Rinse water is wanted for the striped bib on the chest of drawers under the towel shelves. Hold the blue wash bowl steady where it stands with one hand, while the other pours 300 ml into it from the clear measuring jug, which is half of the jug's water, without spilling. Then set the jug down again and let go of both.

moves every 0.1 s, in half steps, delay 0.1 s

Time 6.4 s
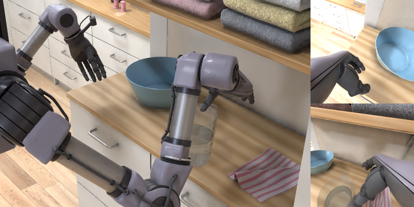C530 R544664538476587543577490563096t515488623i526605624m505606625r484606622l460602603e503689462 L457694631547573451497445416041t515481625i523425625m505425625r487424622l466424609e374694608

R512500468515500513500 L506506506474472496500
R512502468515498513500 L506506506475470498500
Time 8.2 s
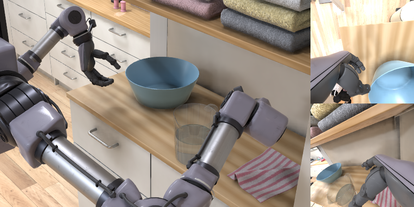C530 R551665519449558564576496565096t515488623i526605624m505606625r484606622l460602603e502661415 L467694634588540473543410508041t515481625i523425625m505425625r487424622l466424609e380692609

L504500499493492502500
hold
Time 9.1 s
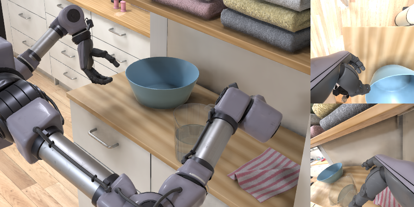C530 R546665527449558563576496565096t515488623i526605624m505606625r484606622l460602603e495661425 L462694641589539475543411512041t515481625i523425625m505425625r487424622l466424609e374692618

R499500502 B508556500
B507552500
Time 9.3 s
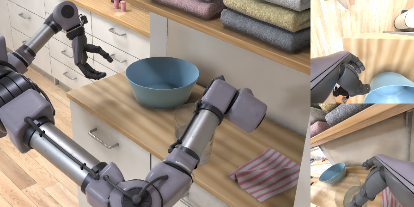C530 R539665537449558564576496565096t515488623i526605624m505606625r484606622l460602603e489661435 L455694652588540475543411512041t515481625i523425625m505425625r487424622l466424609e367692628

B506544500
B504530500
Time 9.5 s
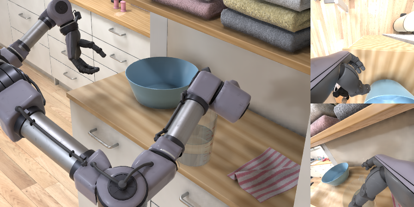C530 R533665547449558564576496565096t515488623i526605624m505606625r484606622l460602603e483661444 L449693661588540475543411512041t515481625i523425625m505425625r487424622l466424609e362692637

B502515500
hold
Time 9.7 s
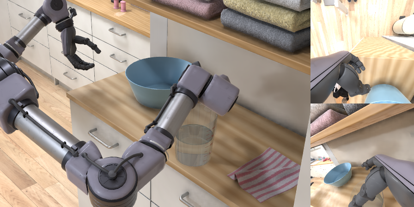C530 R530665551449558564576496565096t515488623i526605624m505606625r484606622l460602603e481661447 L446694666588540475543411512041t515481625i523425625m505425625r487424622l466424609e359692640

hold
hold
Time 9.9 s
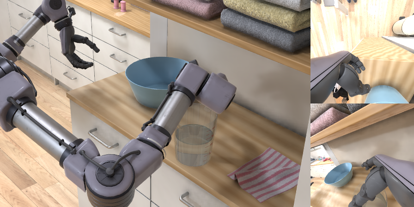C530 R530665551449558563576496565096t515488623i526605624m505606625r484606622l460602603e481661447 L446694665588539475543411512041t515481625i523425625m505425625r487424622l466424609e360692640

L499500502
hold
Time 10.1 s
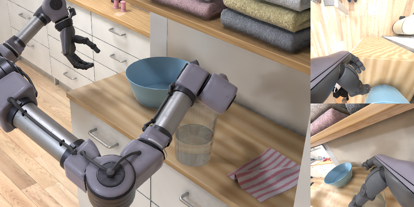C530 R530665551449558563576496565096t515488623i526605624m505606625r484606622l460602603e481661447 L446694665588540475543411512041t515481625i523425625m505425625r487424622l466424609e360692640

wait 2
Rt500498499i500504498m500501499
Rt500490496i501512494m500508496r500504498l500501499
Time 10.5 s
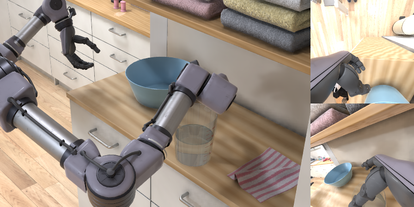C530 R530665551449558563576496565096t515488623i526606624m505606625r484606622l460602603e481661447 L446694665588540475543411512041t515481625i523425625m505425625r487424622l466424609e360692640

Rt500482491i502519489m500513492r499511494l499507496
Rt500479487i503524481m500521485r498519487l497513490
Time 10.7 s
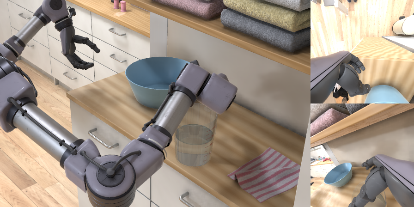C530 R530665551449558563576496565096t515479620i527613621m505613622r483610620l460602603e481661447 L446694665588540475543411512041t515481625i523425625m505425625r487424622l466424609e360692640

Rt500483487i502519484m500520484r498520485l495521482
Ri501511489r499513489
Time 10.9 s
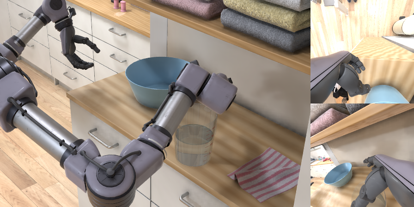C530 R530665551449558563576496565096t515466611i528628610m505626611r482624610l458612596e481661447 L446694666588540475543411512041t515481625i523425625m505425625r487424622l466424609e360692640

Ri501505495m500507494r499507493
Rr499505495
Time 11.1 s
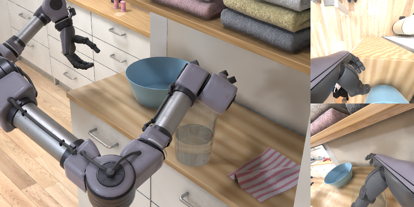C530 R530665551449558563576496565096t515463607i529632606m505633606r481629605l456621587e481661447 L446694666588540475543411512041t515481625i523425625m505425625r487424622l466424609e360692640

Ri499495503m500499501r500499501l500498502
R503502499t500504502i499492506m500495505r500496504l501495506 L500500500497498501500
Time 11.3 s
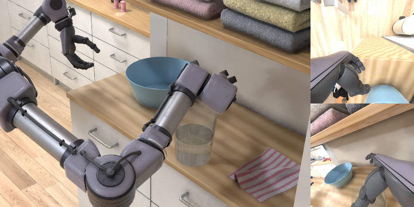C530 R530665551449558563576496565096t515463607i529632606m505633606r481631603l456621587e481661447 L446694666588540475543411512041t515481625i523425625m505425625r487424622l466424609e360692640

R506504496501500503500t500507505m500491508 L503500499496494501500
R509508490504498508500t500505504i499495504m500495505r501495504 L507500498491490501500
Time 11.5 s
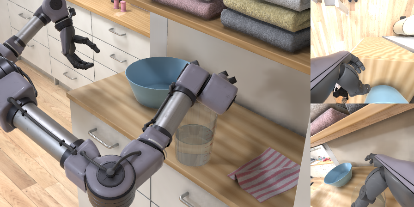C530 R531665551448557564576497565096t515466609i528626610m505629610r482627607l457617591e481661447 L446694666589540476543411515041t515481625i523425625m505425625r487424622l466424609e360692640

R514516483505498510500t500504505i500496504m500494504r501495504 L509500497484484503500
R518522478508498513500t500504503i500499501m500499500 L511496497479480506500
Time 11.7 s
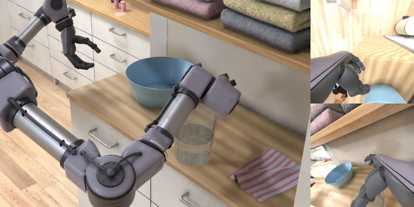C530 R532667549446554564576498565096t515468612i528624612m505626613r482625609l457617592e481661447 L447694665590539479543413522041t515481625i523425625m505425625r487424622l466424609e361692640

R519526473508498513500t500501501m500499501r500501500 L514496496475476506500
R518526472510498516500t500502502i500499501r500499501 L516494497475476506500
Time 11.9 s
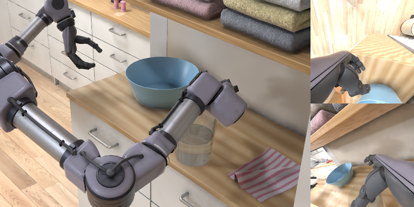C530 R534669546443549566575500566096t515470613i528623613m505624613r482623611l457617592e481661447 L449693665590540484543416533041t515481625i523425625m505425625r487424622l466424609e363692640

R518528472510500516500t500508504i500494503m500497501 L516496497475476506500
R516530471512500514500t500499500i500500501m500499501r500499501 L514494496475474506500
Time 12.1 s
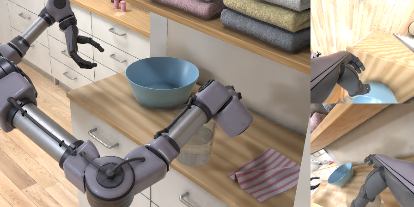C530 R535672543440543567575502566096t515472615i528622614m505624614r482623611l457617592e480662447 L450693665590541488542421545041t515481625i523425625m505425625r487424622l466424609e364691639

R513532473512500514500t500501501i500499501m500499501r500499501 L514494496474474508500
R511532474512500514500t500505503i500497501m500498501 L514492496476476509500
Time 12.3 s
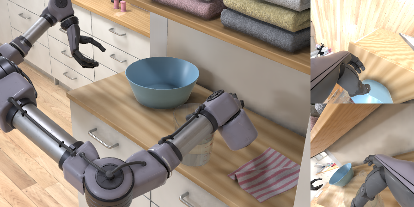C530 R537675540438536569575502566096t515472615i528622614m505623614r482623611l457617592e480663447 L452692665590543493539427556041t515481625i523425625m505425625r487424622l466424609e366691639

R510534476513500513500t500498500i500499500m500499501 L516492497476476509500
R507536477513500513500i500501499 L515492494474476510500
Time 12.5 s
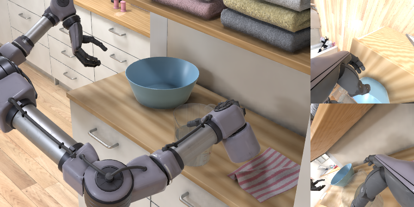C530 R538678538436530571575503566096t515476617i527618615m505622615r482622612l457617592e479665447 L453691664589545497536434566041t515481625i523425625m505425625r487424622l466424609e368690639

R502538480513498513500 L515490494474476510500
R500538481513498513500 L515490494475478511500
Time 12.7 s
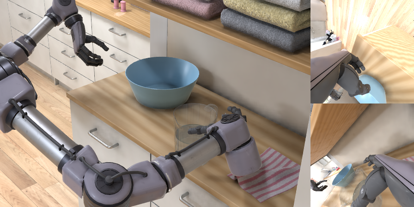C530 R538682536435523572574503567096t515472616i528621614m505622615r482622612l457617592e479667448 L455690664587549500532442575041t515481625i523425625m505425625r487424622l466424609e370689639

R500538481515498511500t500499499 L515490494475478511500
R497536482515496511500 L514490496474478510500
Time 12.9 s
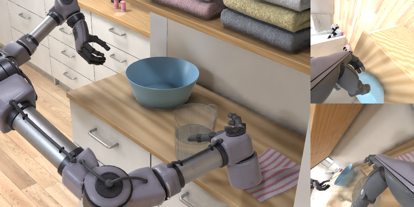C530 R538686534433516573574502567096t515472616i528621614m505622615r482622612l457617592e478670450 L456690663585553502528451583041t515481625i523425625m505425625r487424622l466424609e372688639

R496536486513494511500 L516490497474476510500
R499534489511494510500 L516490495475476511500
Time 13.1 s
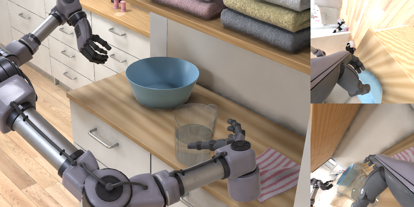C530 R537690532431510572572502569096t515471615i528621614m505622615r482622612l457617592e478673452 L458689663582556504522461589041t515481625i523425625m505425625r487424622l466424609e374687639

R500530494512492508500 L515488494475478513500
R501524496509492505500 L515488494475478513500
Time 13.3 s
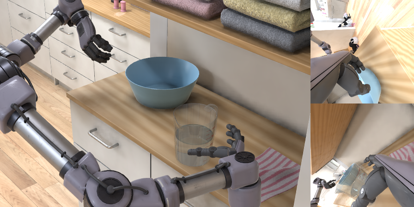C530 R537693531429504571571501571096t515471615i528621614m505622615r482622612l457617592e479676456 L459688662579561506516470594041t515481625i523425625m505425625r487424622l466424609e376686639

R502518501507492504500 L514488496475478513500
R500510500 L515490494473478512500
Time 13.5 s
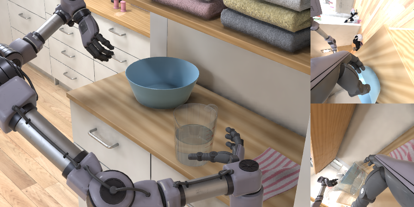C530 R538695531427501569569500573096t515471615i528621614m505622615r482622612l457617592e480678460 L461687662576565506509480597041t515481625i523425625m505425625r487424622l466424609e377685639

R499506502501498503500 L514490496473478512500
L515490494475478513500
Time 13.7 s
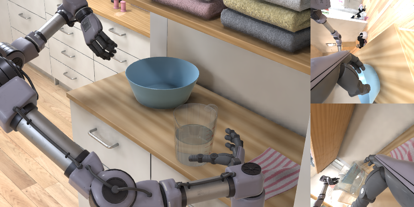C530 R537695531427500568568500573096t515471615i528621614m505622615r482622612l457617592e480679461 L462686661572569505502490600041t515481625i523425625m505425625r487424622l466424609e379684639

R500502500500498500500 L516490495475478513500
L516490495475478513500
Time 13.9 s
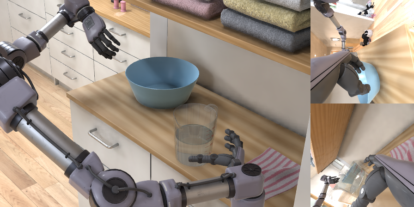C530 R537695531426500568568500574096t515471615i528621614m505622615r482622612l457617592e480679461 L464685661568573504494500600041t515481625i523425625m505425625r487424622l466424609e380682639

L514492496475480513500
L514492496475480513500
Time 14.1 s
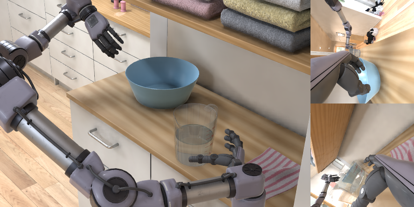C530 R537695531426500567567500574096t515471615i528621614m505622615r482622612l457617592e480679462 L465684660564577502486508599041t515481625i523425625m505425625r487424622l466424609e382681639

L516492497475478513500
L516494497475478513500
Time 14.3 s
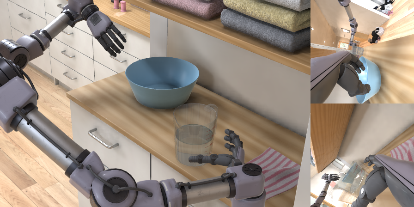C530 R537695531426500567567500574096t515471615i528621614m505622615r482622612l457617592e480679462 L467683660560580500478517596041t515481625i523425625m505425625r487424622l466424609e383681639

L516496497474478515500
L516498495475478513500
